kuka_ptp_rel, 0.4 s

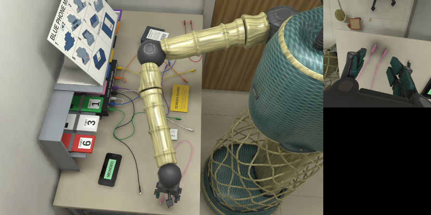R joints 82 1 74 96 -101 -75 27, 562 266 73, 1 0 -100, 94 -34 1, 66. Torso joints 817. Base. Camera 626 647 1396, -5 -52 -85, -100 10 0

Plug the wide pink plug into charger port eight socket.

PTP_REL {A1 -1.11, A2 0.23, A3 -0.79, A4 1.87, A5 -1.42, A6 0.34, A7 9.20}
